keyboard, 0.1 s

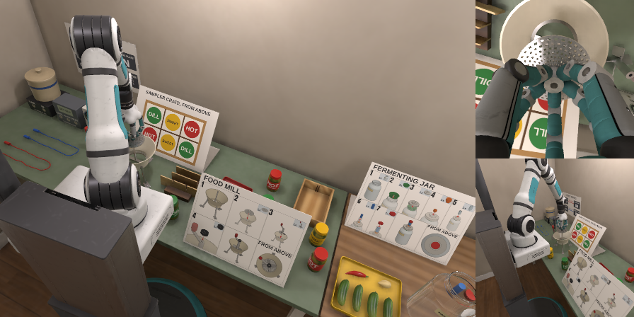R -353 909 997, 0 100 0, -53 0 85, 18, tips 0 -18 146, 16 -5 147, 10 13 147, -10 13 146, -17 -6 147. Base. Camera 1924, 7 71 70, 100 -10 0

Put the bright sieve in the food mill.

> f3 x14 ring -1 0 0 little 0 -2 1
